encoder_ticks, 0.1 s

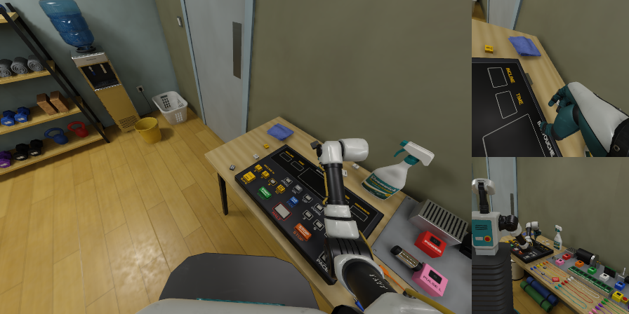R joints 25 17 93 9 -80 14, 561 -353 91, 3 1 -100, 97 -23 2, 22, tips 15 20 124, 15 72 125, 6 43 74, -10 40 66, -22 39 60. Torso joints 399. Base. Camera 76 0 649, 66 4 -75, 5 -100 0
2329,2242,3109,2151,1143,2203,22,15,20,124,15,72,125,6,43,74,-10,40,66,-22,39,60,399,0,0,2048

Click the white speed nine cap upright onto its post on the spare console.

2436,2225,2924,2040,1184,2307,23,15,20,124,15,73,125,6,43,75,-10,40,66,-21,39,60,399,0,0,2048
